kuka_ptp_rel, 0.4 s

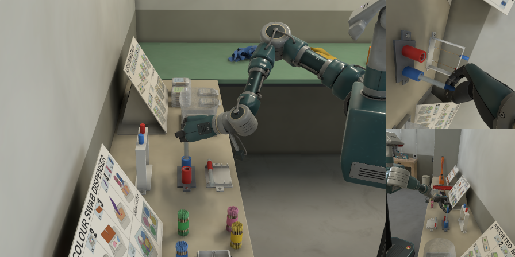R joints 109 24 -124 118 25 -82 44, 585 -58 148, 63 -64 -44, 70 71 -3, 9, tips 15 35 125, 23 60 125, 7 59 125, -10 43 56, -22 42 51. Torso joints 621. Base. Camera 134 1177 854, 29 -84 -46, -94 -33 1

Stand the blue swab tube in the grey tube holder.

PTP_REL {A1 -2.47, A2 -0.81, A3 -2.26, A4 -0.41, A5 -4.01, A6 -0.86, A7 3.30}
GRIP(0.0)
SET_torso({t1 -1.6})
